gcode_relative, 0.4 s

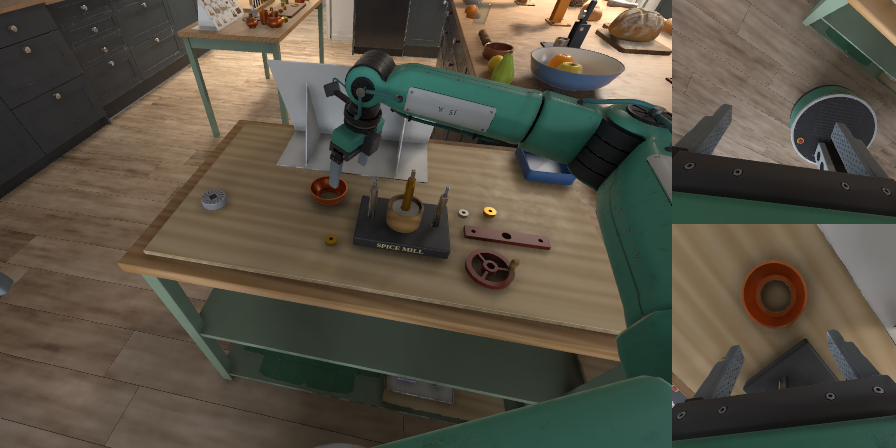R 668 -160 122, 16 11 -98, 62 -79 1, 92. L 435 419 191, 0 0 -100, 0 -100 0, 110. Base. Camera 133 -16 528, 68 -15 -72, -21 -98 0

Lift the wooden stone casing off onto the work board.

T1 G91 G1 X-47.3 Y-50.2 Z46.7 A8.3 B-11.3 C-36.4 S86.1
T2 G91 G1 X-0.2 Y-0.4 Z0.2
